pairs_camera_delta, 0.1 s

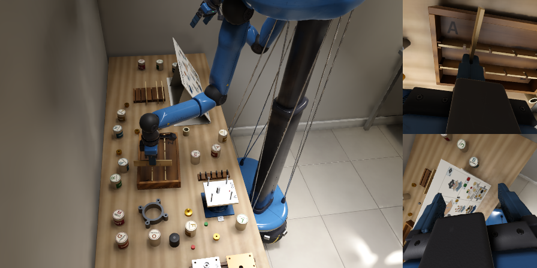R -10 -581 1735, -50 45 74, 64 -38 67, 94. L -205 115 1402, -5 70 71, -6 -71 70, 4. Base. Camera 2017, 5 -71 -71

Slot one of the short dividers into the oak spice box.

R: position x=+0 y=+0 z=+0 | L: position x=+22 y=+7 z=-5 rotation rx=-0.3 ry=-1.2 rz=-1.6 grip=-4 | base forward=+0 left=+0 turn_left=+0.0
